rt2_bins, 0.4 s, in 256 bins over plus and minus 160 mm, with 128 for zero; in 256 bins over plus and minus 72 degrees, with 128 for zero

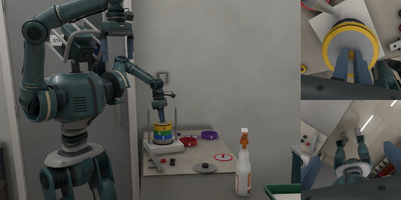R 408 -84 572, 0 0 -100, 0 -100 0, 110. L 169 462 189, 13 4 -99, 27 -96 0, 11. Base. Camera 1156 -792 601, -64 75 -18, 76 64 -3

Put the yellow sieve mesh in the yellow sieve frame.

0 128 128 128 128 128 128 0 128 128 125 128 128 128 235 128 128 128
